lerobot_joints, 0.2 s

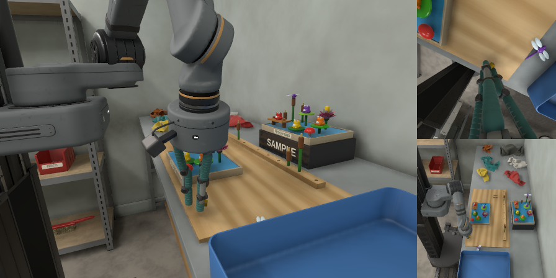R joints -19 89 42 117 -3 41 -155, 321 -191 42, -1 25 -97, 92 -37 -10, 16. Torso joints 762. Base. Camera 220 -595 279, 30 92 -26, 95 -32 -5
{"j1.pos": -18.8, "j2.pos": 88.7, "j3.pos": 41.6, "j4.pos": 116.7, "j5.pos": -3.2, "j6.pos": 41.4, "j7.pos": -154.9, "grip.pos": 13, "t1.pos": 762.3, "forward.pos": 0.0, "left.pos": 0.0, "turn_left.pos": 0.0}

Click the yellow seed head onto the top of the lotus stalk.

{"j1.pos": -14.1, "j2.pos": 86.3, "j3.pos": 43.7, "j4.pos": 114.0, "j5.pos": -2.7, "j6.pos": 48.3, "j7.pos": -154.4, "grip.pos": 10, "t1.pos": 762.3, "forward.pos": 0.0, "left.pos": 0.0, "turn_left.pos": 0.0}
